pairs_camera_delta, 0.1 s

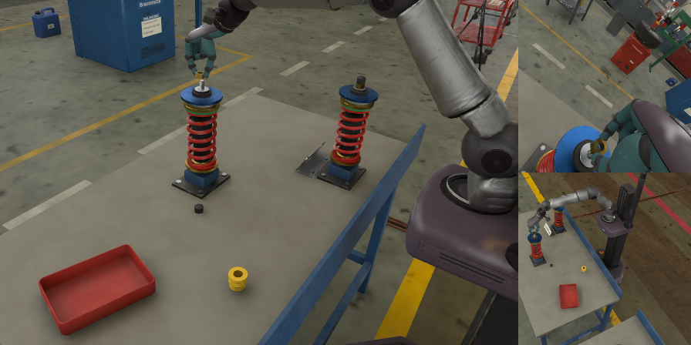R -149 -256 1135, -7 83 55, -86 -33 38, 8, tips 15 30 124, 15 63 125, 6 45 63, -10 43 56, -22 42 51. Base. Camera 1502, 7 -83 -55

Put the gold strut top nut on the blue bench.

position x=-21 y=+22 z=-26 rotation rx=+0.2 ry=-2.0 rz=-1.4 grip=-8 thumb thumb_x=+1 thumb_y=+10 thumb_z=-3 index index_x=+1 index_y=-10 index_z=-3 middle middle_x=+0 middle_y=+0 middle_z=+0 ring ring_x=+0 ring_y=+1 ring_z=+0 little little_x=+0 little_y=+0 little_z=+0 | base forward=+0 left=+0 turn_left=+0.0
